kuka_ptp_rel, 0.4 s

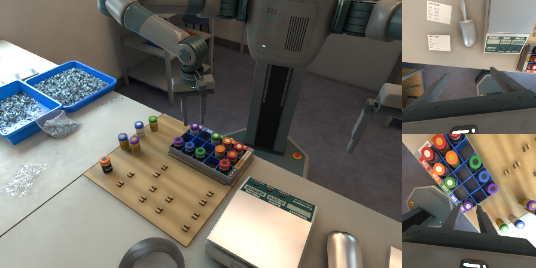R joints 104 46 -111 126 -88 76 47, 486 -216 90, 0 0 -100, 51 -86 0, 46. L joints 106 49 -93 98 -78 97 -130, 609 310 237, 0 0 -100, 0 -100 0, 128. Torso joints 598. Base. Camera 1166 76 689, -69 -27 -67, -36 93 0

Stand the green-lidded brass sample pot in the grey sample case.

R: PTP_REL {A1 3.28, A2 11.27, A3 -1.68, A4 -2.32, A5 1.41, A6 2.91, A7 -6.92}
L: PTP_REL {A1 0.01, A2 -0.04, A3 0.00, A4 -0.10, A5 0.02, A6 0.03, A7 -0.05}
